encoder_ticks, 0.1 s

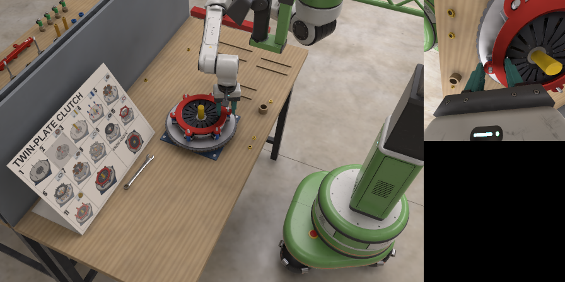R joints 27 88 -115 131 -109 73 -12, 555 150 96, 0 -1 -100, 87 50 0, 45. Torso joints 499. Base. Camera 165 1132 1250, 26 -56 -79, -91 -42 0
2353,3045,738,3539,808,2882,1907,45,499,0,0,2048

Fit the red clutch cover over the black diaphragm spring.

2354,3044,736,3543,796,2881,1914,35,499,0,0,2048
